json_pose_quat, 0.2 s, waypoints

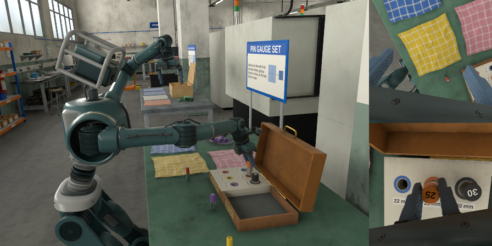R 683 -31 106, 36 11 -92, 27 -96 -1, 24. L 381 325 454, 12 17 -98, 82 -57 0, 110. Base. Camera 225 -1194 634, 14 96 -26, 99 -15 -5
{"right": {"position": [0.683, -0.031, 0.106], "rotation": [0.029, -0.972, -0.131, -0.191], "gripper": 0.024}, "left": {"position": [0.381, 0.325, 0.454], "rotation": [0.048, -0.882, -0.459, -0.094], "gripper": 0.110}, "base": [0.000, 0.000, 0.000]}

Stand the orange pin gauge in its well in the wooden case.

{"right": {"position": [0.683, -0.031, 0.104], "gripper": 0.000}}
